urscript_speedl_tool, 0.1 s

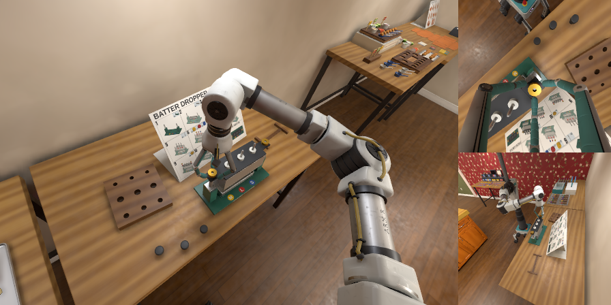R 23 575 370, -1 100 0, -86 -1 50, 40, tips 0 -27 199, 22 13 199, -23 13 199. Base. Camera 1627, 11 78 62, 99 -13 0

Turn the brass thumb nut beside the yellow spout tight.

speedl(in_tool([0.000, 0.000, 0.000, 0.00, 0.00, 0.10]), a=5)
rq_move(212)
set_thumb([0.000, 0.017, 0.000])
set_index([-0.010, -0.005, 0.000])
set_middle([0.010, -0.005, 0.000])
set_base([0.000, 0.000, 0.00])
